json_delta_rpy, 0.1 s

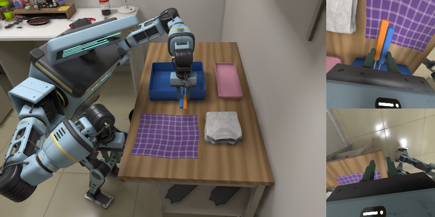R 426 -292 116, 1 0 -100, -94 -34 0, 32. L 532 137 115, 0 0 -100, -94 -35 0, 31. Base. Camera 871 -722 874, -34 66 -67, 91 42 -5

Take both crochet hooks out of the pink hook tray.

{"right": {"position": {"x": 2.4, "y": 7.5, "z": -0.7}}, "left": {"position": {"x": -10.5, "y": -20.7, "z": -0.1}, "grip": 0.00}}
